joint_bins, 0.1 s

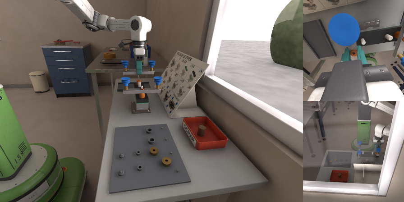R joints -88 70 103 121 -66 -90 -36, 630 126 182, 0 0 -100, 1 -100 0, 24. Torso joints 560. Base. Camera 564 -649 395, 16 88 -45, 99 -16 3

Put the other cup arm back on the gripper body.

128 127 129 127 129 129 128 0 128 128 128 128
